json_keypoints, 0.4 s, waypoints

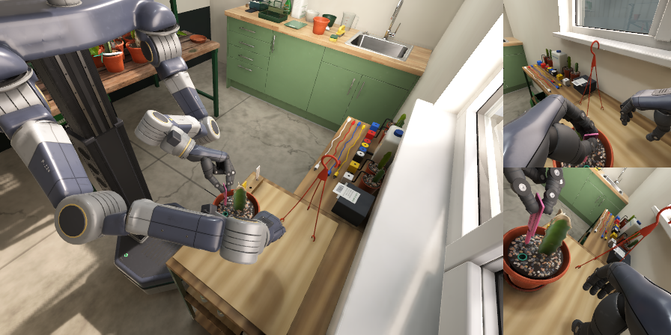R 629 -59 183, 1 0 -100, 5 100 0, 48, tips 15 15 124, 21 78 125, 4 79 125, -12 79 122, -28 81 110. L 487 -9 254, 59 -26 -76, -49 -87 -9, 0, tips 15 -37 124, 24 -51 126, 7 -53 125, -10 -42 58, -22 -41 53. Base. Camera 717 -338 769, -29 62 -73, 86 51 9
{"right": {"points": [628.3, -59.0, 303.3, 627.5, -93.1, 183.3, 631.1, -24.7, 183.4], "thumb": [14.6, 15.1, 123.9], "index": [21.2, 78.4, 125.4], "middle": [4.1, 78.7, 125.1], "ring": [-12.4, 78.7, 121.7], "little": [-27.6, 80.7, 109.5]}, "left": {"points": [415.9, 22.2, 345.4, 482.4, -17.6, 253.2, 492.2, -0.3, 254.9], "thumb": [15.4, -37.0, 123.9], "index": [24.0, -51.0, 125.5], "middle": [6.5, -52.6, 124.9], "ring": [-10.1, -41.8, 58.4], "little": [-21.6, -40.8, 53.2]}, "base": [0.0, 0.0, 0.000]}

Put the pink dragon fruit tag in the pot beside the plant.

{"right": {"points": [628.5, -59.2, 303.2, 627.7, -93.2, 183.2, 631.3, -25.0, 183.3], "thumb": [14.5, 15.2, 123.9], "index": [21.0, 79.1, 125.3], "middle": [4.0, 79.4, 125.3], "ring": [-12.4, 78.6, 121.7], "little": [-27.8, 80.9, 109.5]}, "left": {"points": [413.2, 20.6, 311.7, 483.6, -18.4, 222.1, 492.3, -0.4, 223.3], "thumb": [16.2, -42.2, 122.3], "index": [23.3, -48.2, 124.5], "middle": [6.0, -50.3, 123.6], "ring": [-10.6, -42.2, 58.1], "little": [-20.8, -39.9, 53.8]}, "base": [0.0, 0.1, 0.000]}
